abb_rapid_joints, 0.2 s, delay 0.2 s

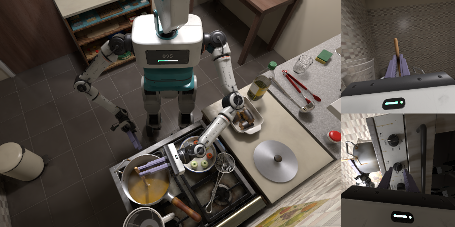R joints 31 52 -105 89 -97 -64 -101, 436 -185 795, 87 49 0, -15 26 -96, 40. L joints 66 17 -72 61 -1 28 -112, 661 -111 1131, 37 -92 16, -93 -37 0, 11. Torso joints 399. Base. Camera 864 13 1978, -48 0 -88, 1 100 -1
T_ROB_R: MoveAbsJ [31.2,51.5,-105.1,88.9,-97.3,-63.9,-101.0], vmax, fine, tool0;
T_ROB_R: g_MoveTo 39.8;
T_ROB_L: MoveAbsJ [66.4,16.5,-72.2,61.4,-1.5,28.4,-111.5], vmax, fine, tool0;
T_ROB_L: g_MoveTo 11.1;
Set_torso [399.5];
Set_base [0.0,0.0,0.0];

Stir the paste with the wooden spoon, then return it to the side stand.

T_ROB_L: MoveAbsJ [67.0,13.9,-71.9,57.3,-1.7,29.1,-111.6], vmax, fine, tool0;
T_ROB_L: g_MoveTo 0.5;
